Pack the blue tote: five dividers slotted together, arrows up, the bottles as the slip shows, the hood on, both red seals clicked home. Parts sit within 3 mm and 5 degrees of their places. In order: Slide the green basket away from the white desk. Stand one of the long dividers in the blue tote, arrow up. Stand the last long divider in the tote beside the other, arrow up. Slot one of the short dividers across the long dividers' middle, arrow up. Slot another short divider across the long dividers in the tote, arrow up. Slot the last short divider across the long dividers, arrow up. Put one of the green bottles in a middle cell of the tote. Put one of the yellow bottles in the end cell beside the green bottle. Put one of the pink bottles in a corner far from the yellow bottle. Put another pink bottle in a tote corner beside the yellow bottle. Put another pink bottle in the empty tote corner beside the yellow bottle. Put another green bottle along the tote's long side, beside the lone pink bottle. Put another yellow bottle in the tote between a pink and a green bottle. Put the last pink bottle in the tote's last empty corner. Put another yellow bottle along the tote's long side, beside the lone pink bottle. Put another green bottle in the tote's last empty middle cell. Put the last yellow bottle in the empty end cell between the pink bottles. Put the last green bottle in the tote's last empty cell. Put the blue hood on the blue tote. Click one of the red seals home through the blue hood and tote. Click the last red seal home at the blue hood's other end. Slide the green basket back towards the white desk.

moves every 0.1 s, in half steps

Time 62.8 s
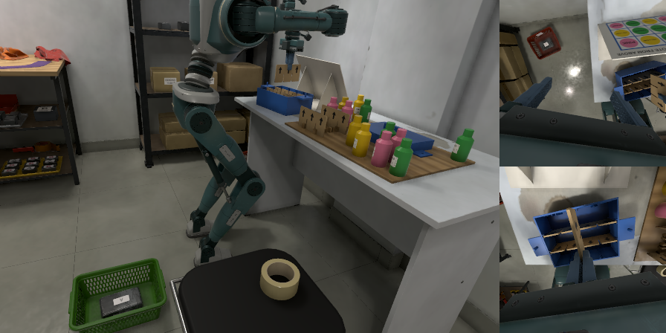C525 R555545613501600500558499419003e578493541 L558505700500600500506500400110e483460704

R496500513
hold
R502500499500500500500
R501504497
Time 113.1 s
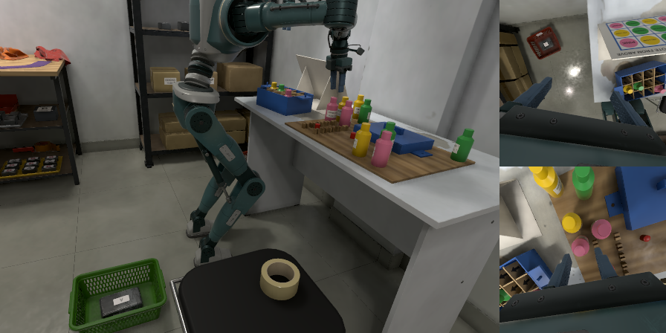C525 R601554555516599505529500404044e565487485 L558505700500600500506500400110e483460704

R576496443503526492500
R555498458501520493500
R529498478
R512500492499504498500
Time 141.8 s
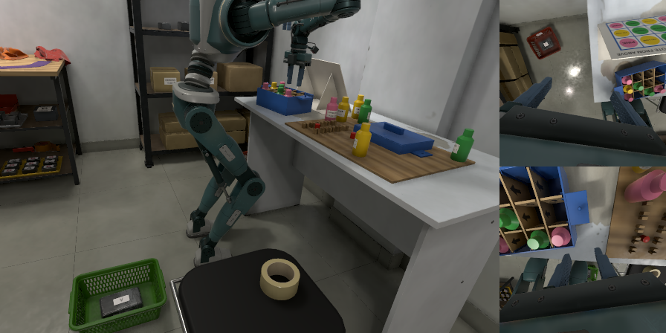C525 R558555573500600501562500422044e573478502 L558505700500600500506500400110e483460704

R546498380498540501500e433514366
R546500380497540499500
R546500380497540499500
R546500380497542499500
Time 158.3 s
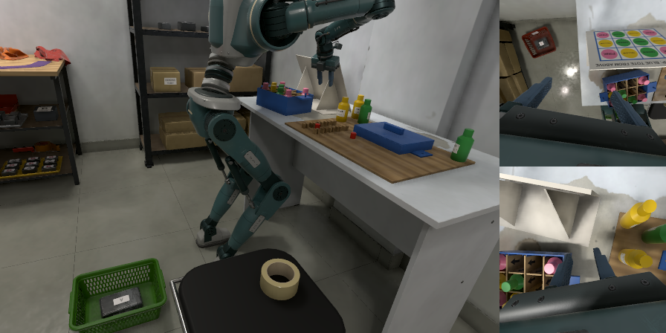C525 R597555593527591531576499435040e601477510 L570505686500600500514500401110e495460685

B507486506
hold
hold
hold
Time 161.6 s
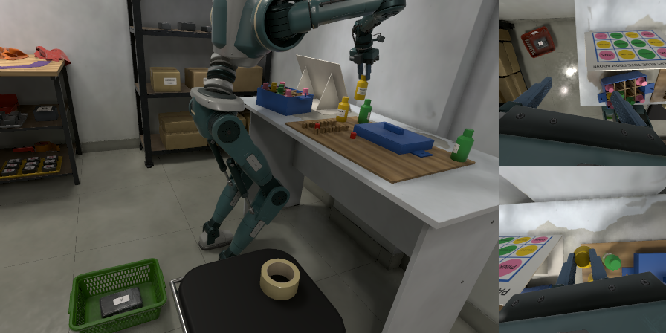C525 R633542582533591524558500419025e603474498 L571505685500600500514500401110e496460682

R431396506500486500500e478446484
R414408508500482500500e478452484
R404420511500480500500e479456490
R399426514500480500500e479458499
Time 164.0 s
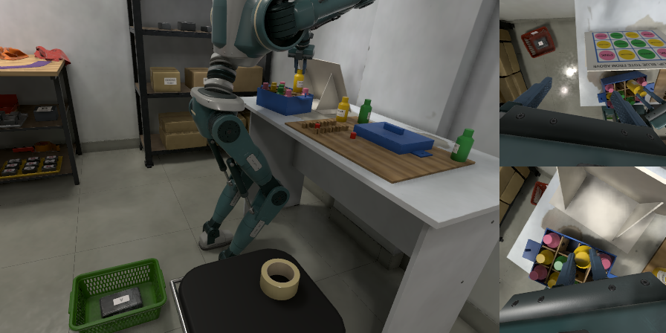C525 R571548617516591538593499464025e597469537 L571505685500600500514500401110e496460682

R500524500
R500524500
R500522500
R500524500
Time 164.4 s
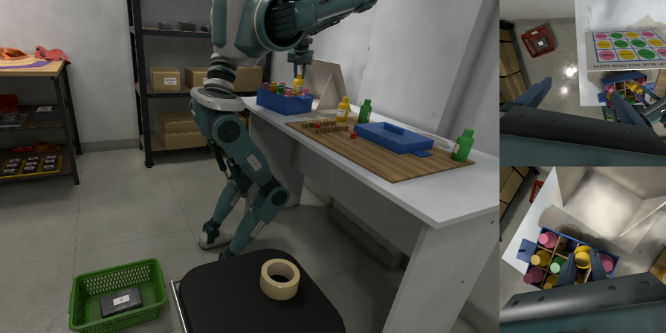C525 R571553617516591538593499464025e597472538 L571505685500600500514500401110e496460682

R499538498
R499552498
R500556500e500532518
R500550500500500500515e499528516
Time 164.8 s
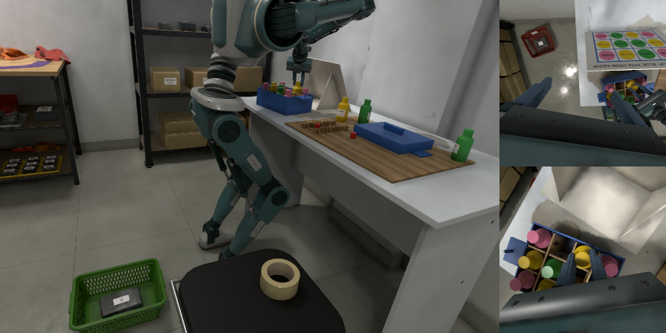C525 R571563617516591538593499464025e598478541 L571505685500600500514500401110e496460682

R500532500e500516509
hold
hold
hold
hold
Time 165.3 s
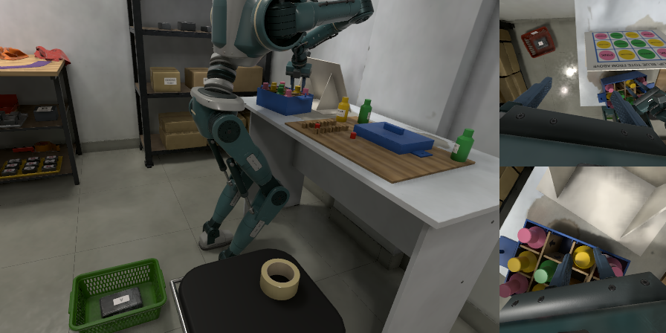C525 R571567617516591538593499464040e598480542 L571505685500600500514500401110e496460683

R501464497
R506434486498504501500
R526436451495514503500
R546460411488524506504e513458421
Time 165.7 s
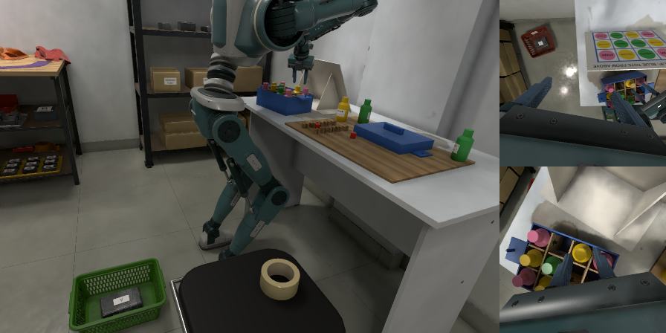C525 R573558613517592536592499460040e599474536 L571505685500600500514500401110e496460683

R560482388484528508500e516468404
R563494382484530508500e516482395
R571500385485532510500e510492393
R580500389483534511500e505496396
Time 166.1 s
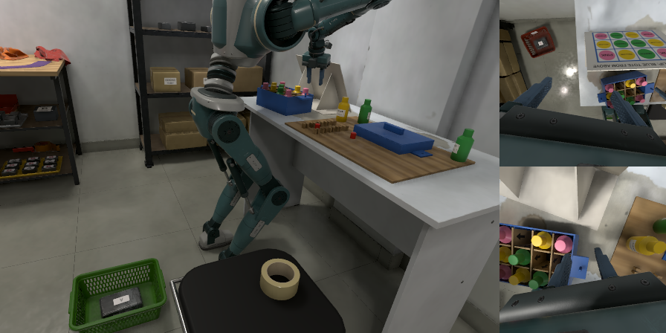C525 R586555589517596522581500442044e602469515 L571505685500600500514500401110e496460682

R592500403484534513500e501504405
R603498416485534514500e497510420
R611500432487532514500e497514441
R617500442489532513500
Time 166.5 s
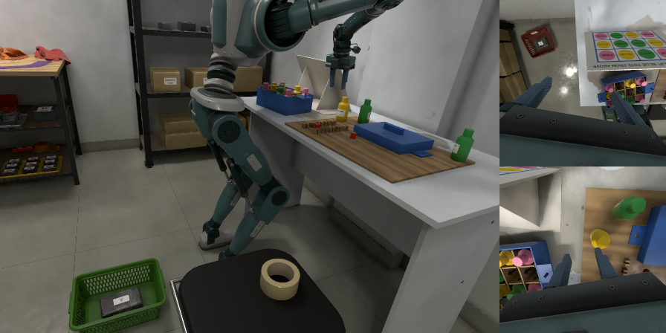C525 R607554571511599509565500424044e602471498 L571505685500600500514500401110e496460682

R619500452489530513500
R614498459491528514500
R596498469492524511500
R573498476495518507500
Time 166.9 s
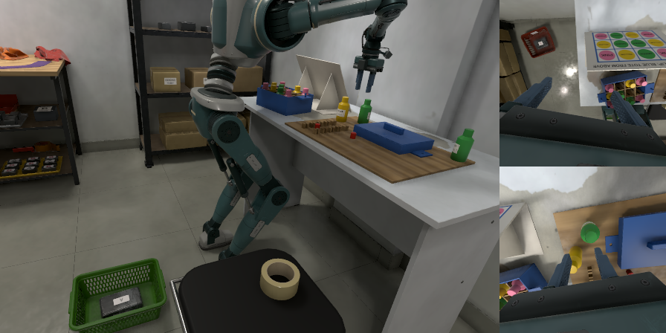C525 R628554563503600502550501413044e603476496 L571505685500600500514500401110e496460682

R538498487497510504500
R513500495
hold
hold
hold
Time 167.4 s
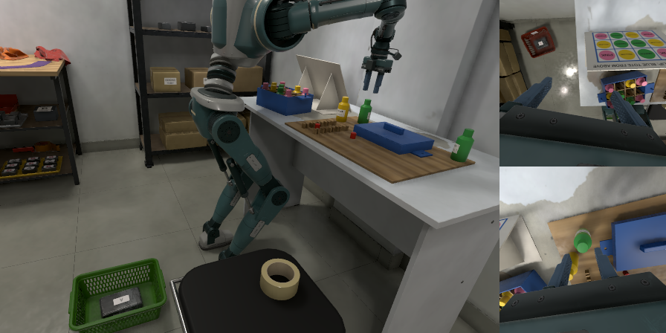C525 R635554561500600500544500410044e603477497 L571505685500600500514500401110e496460682

hold
hold
R498500501
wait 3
R503526501500500500497
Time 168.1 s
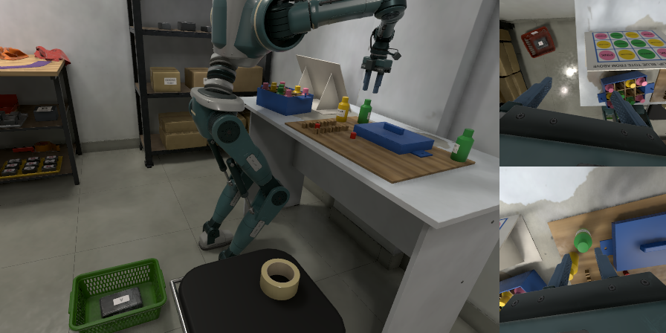C525 R634554561500600500544500410044e603477497 L571505685500600500514500401110e496460682

R503552501
R502562499
R500552500500500500476
R500532500
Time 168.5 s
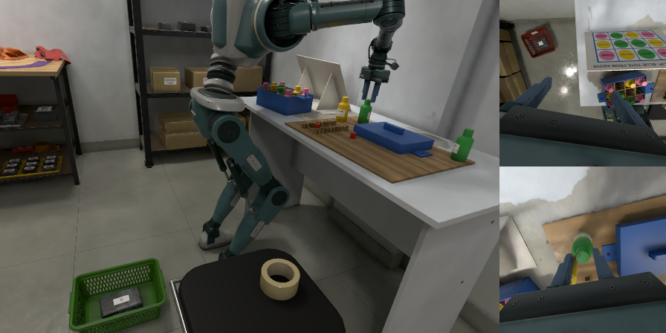C525 R635564561500600500544500410037e605482499 L571505685500600500514500401110e496460682

hold
hold
R500502500
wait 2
R500466500e496478497
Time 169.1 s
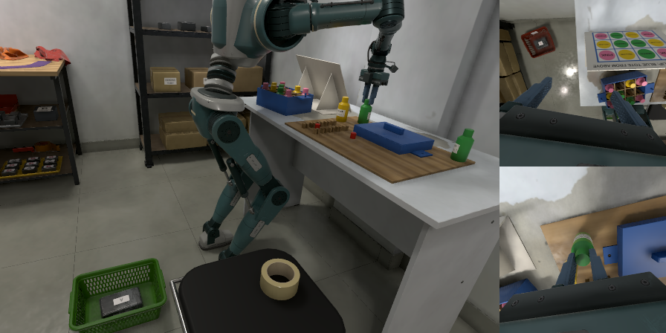C525 R635566561500600500544500410025e605483499 L571505685500600500514500401110e496460682

R500428500e491460491
R496392505500498500500e485444488
R480382510500494500500e484446490
R455392530500484500500
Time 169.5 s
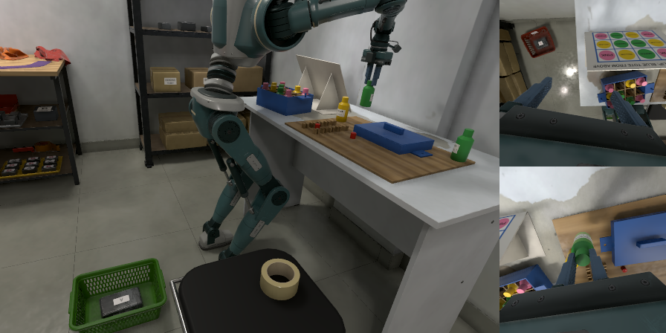C525 R633547562500600500546500411025e602473497 L571505685500600500514500401110e496460682

R425420547500476500500
R403456561498470501500
R393482568500468500500
R388498571501466502500
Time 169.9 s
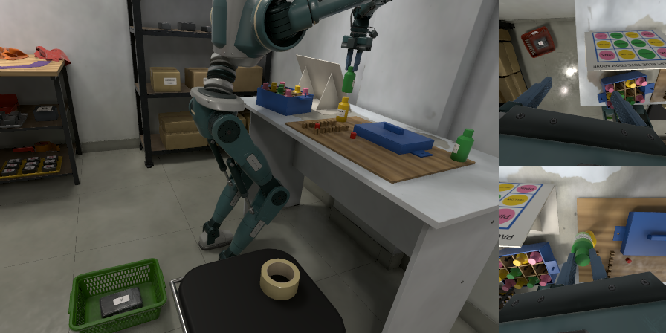C525 R612536576501600500565499424025e601466502 L571505685500600500514500401110e496460682

R387500569501464502500e496482563
R387500569501464502500
R388498571500466500500
R387500569501466502500
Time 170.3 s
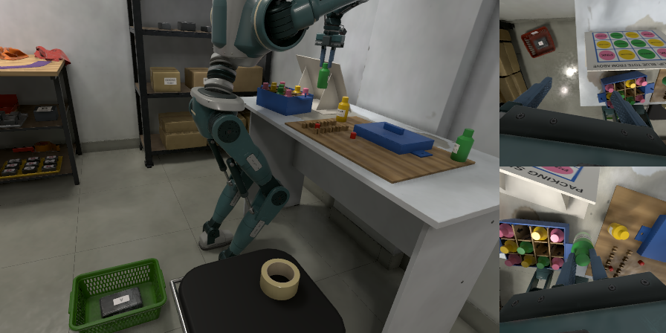C525 R591536588500600500580500440025e599463517 L571505685500600500514500401110e496460682

R389500568501464502500
R391500567501466502500
R395500567500468500500
R412500556500472500500
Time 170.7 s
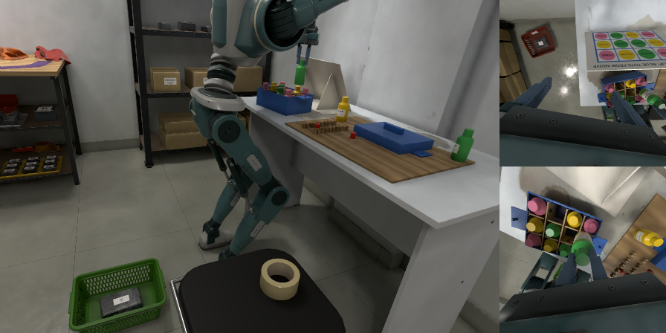C525 R566536604500600499593499464025e594462536 L571505685500600500514500401110e496460682

R433500541501480502500
R464498521503488501500e484496526
Re491494509
R500498500500500500500
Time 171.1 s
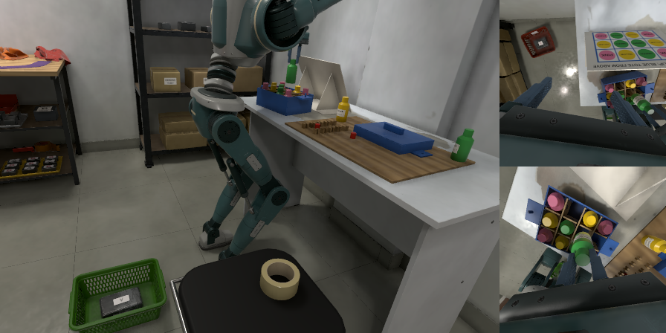C525 R559536608500600500596500472025e590462543 L571505685500600500514500401110e496460682

hold
R500504500
R498526501
R498548501
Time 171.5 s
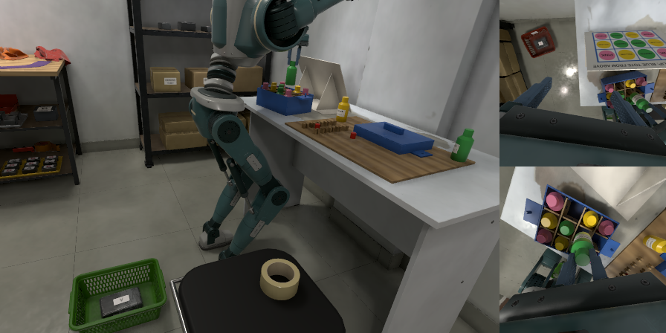C525 R559540608500600500596500471025e590463544 L571505685500600500514500401110e496460682

R498554501
R498548501
R500538500
R500528500
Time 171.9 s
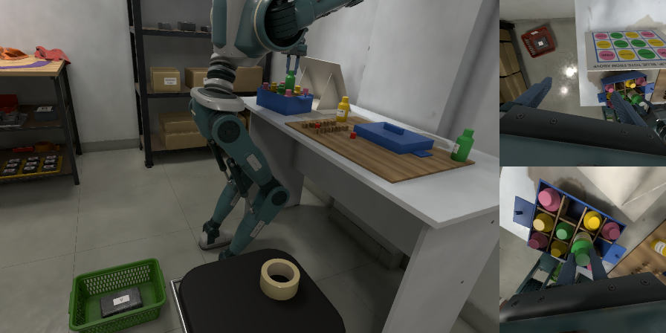C525 R559549609500600500596500471025e591468547 L571505685500600500514500401110e496460682

R500522500
R500522500
R500524500
R500526500
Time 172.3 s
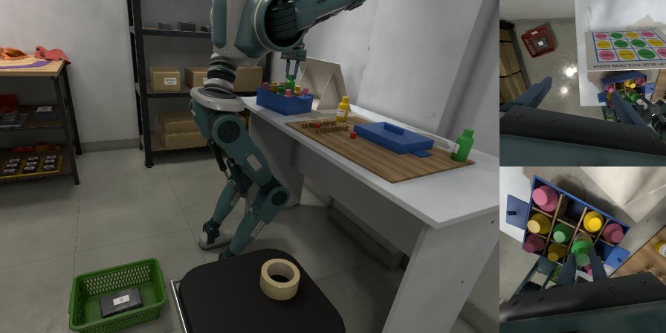C525 R559554608500600500596500471025e591470548 L571505685500600500514500401110e496460682

R500538500
R500550500
R500556500
R500552500502500499515
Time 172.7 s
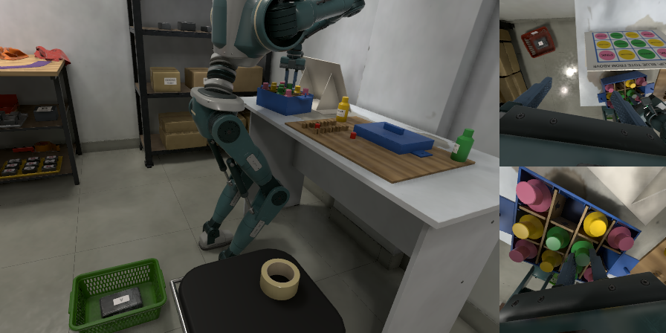C525 R559565609500600500596500471025e592475550 L571505685500600500514500401110e496460682

R499532498
hold
hold
hold
hold
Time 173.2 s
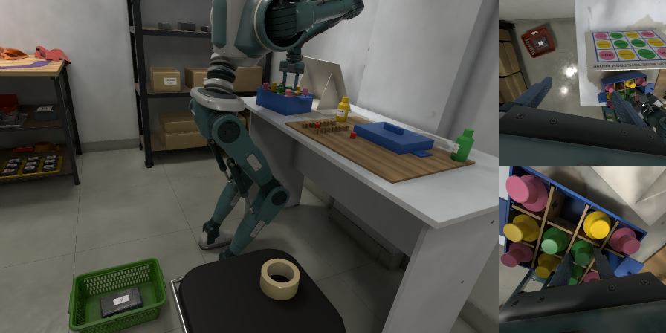C525 R559568608500600500596500471040e592477551 L571505685500600500514500401110e496460682

R502468499
R509440495500502500500
R536436475504514498500
R566456448505524497504e526456419
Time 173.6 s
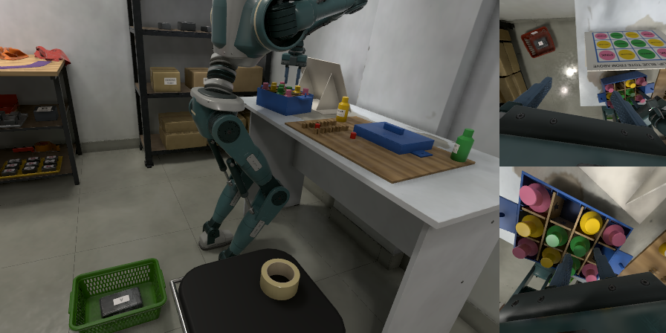C525 R562558606501600502595500468040e593472546 L571505685500600500514500401110e496460682

R586476431507532496500
R593490427509534495500
R597496426509534495500
R597496426508534494500
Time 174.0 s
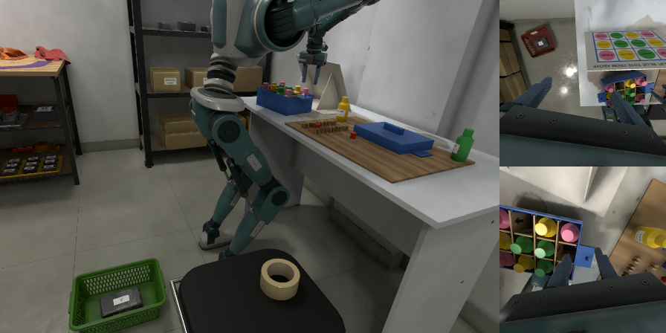C525 R581555592505600508584500446044e599467524 L571505685500600500514500401110e496460682

R597498426507536492500
R595498427507536492500e501494405
R592496426505534493500e495496412
R590496429505532493500e492500419
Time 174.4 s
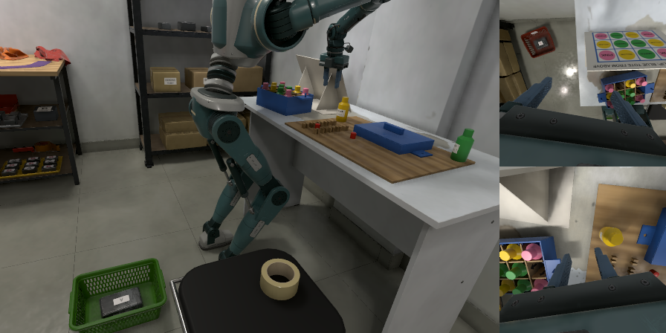C525 R601554576512599511568500427044e600466504 L571505685500600500514500401110e496460682

R575496441504526494500e495510433
R557498457504520494500e499526446
R531498477e501522468
R512500492500504500500
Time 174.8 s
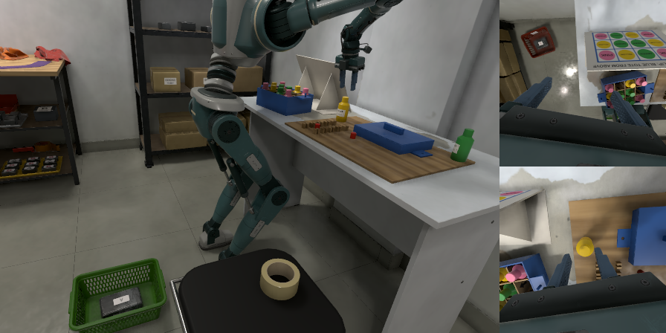C525 R613554566517598512557500418044e600469492 L571505685500600500514500401110e496460682

hold
hold
R498528501499500498497
R497554499499500498497
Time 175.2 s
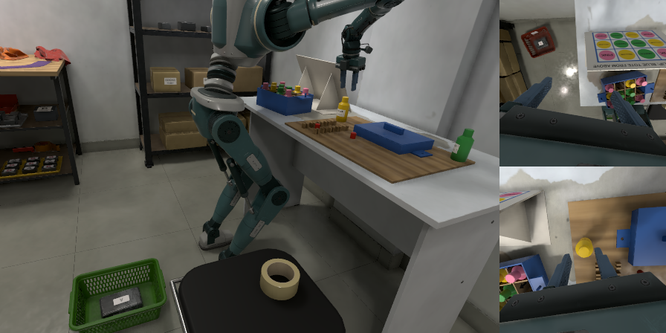C525 R613555566517598511556500417043e600470492 L571505685500600500514500401110e496460682

R497564499e515542508
R500554500500500500476e514548502
R500534500
hold
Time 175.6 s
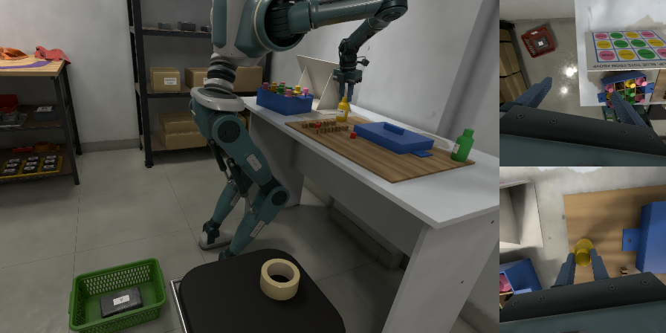C525 R613566566517598511556499417025e603478494 L571505685500600500514500401110e496460682

R500502500
hold
hold
R500470500500500500490
R500436500
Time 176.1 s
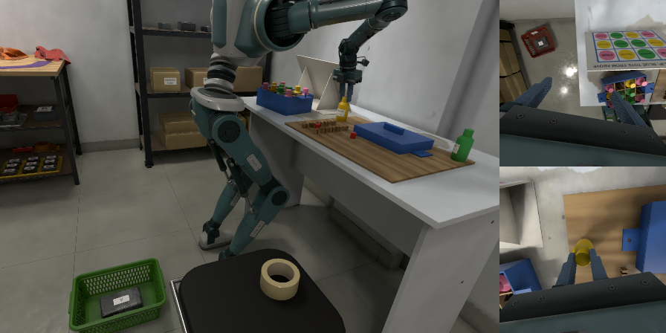C525 R613565566517598511556499417025e603478493 L571505685500600500514500401110e496460682

R497402504502498499500
R487390509500496500500
R465394525500488500500e481448503
R441414542500478500500e486450525
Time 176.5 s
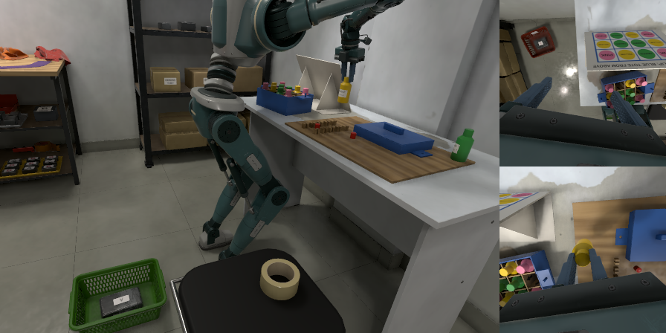C525 R609543568517598512559500420025e599468490 L571505685500600500514500401110e496460682

R417446558500470500500e495462547
R404476567500466500500e502474566
R399494570501464502500e504482577
R397500571501462502500
